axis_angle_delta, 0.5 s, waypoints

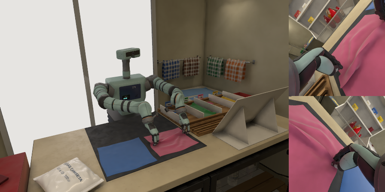R 702 -104 7, 2 -1 -100, 100 -6 2, 0, tips 13 35 103, 17 47 104, 3 47 104. L 711 88 21, -1 0 -100, -100 7 1, 0, tips 10 -39 100, 17 -33 101, 3 -41 104. Base. Camera 1540 -539 589, -86 40 -31, 43 90 -5

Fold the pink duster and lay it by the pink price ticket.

right position: 0.0 0.0 0.0; thumb: 0.2 1.3 -0.6; index: 0.0 -0.8 -0.3; middle: 0.0 -0.4 -0.2
left position: -0.5 0.0 1.2; rotation: 0.44 0.90 -0.03 0.5; gripper: 5.8; thumb: 0.3 3.5 0.4; index: 0.1 -4.2 0.4; middle: 0.1 -3.4 0.1
base: 0.0 0.0 0.0
